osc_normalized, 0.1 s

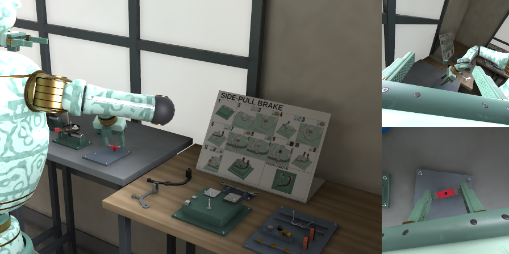R 427 -218 880, 37 7 -93, 17 -98 0, 54. L 452 118 1223, 20 -98 -7, -97 -20 12, 110. Base. Camera -1049 -1130 1647, 86 35 -37, 39 -92 2

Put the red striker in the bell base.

[0.003, 0.052, 0.075, 0.000, 0.000, -0.043, 0.21, 0.000, 0.000, 0.000, 0.000, 0.000, 0.000, -1.00, 0.000, 0.000, 0.000]
